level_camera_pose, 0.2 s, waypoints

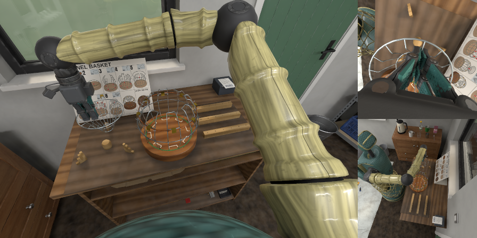R -339 395 424, -1 100 0, -24 0 97, 1. Base. Head -9 44. Camera 1459, 0 70 71, 100 0 0
R415599356499600500476500597001 B500500500 E500500

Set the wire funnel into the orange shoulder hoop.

R422587357500600500476500597000
